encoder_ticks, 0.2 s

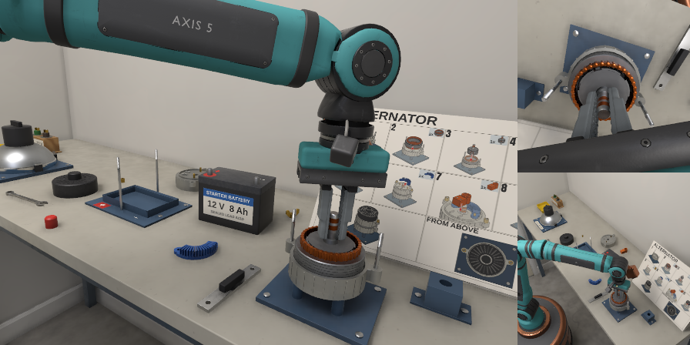R joints 35 6 92 0 82 -77, 596 -380 115, 0 0 -100, -67 74 0, 15. Base. Camera 214 -583 318, 71 65 -29, 69 -72 5
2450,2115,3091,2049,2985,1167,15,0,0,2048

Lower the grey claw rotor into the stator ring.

2450,2115,3087,2048,2990,1167,0,0,0,2048
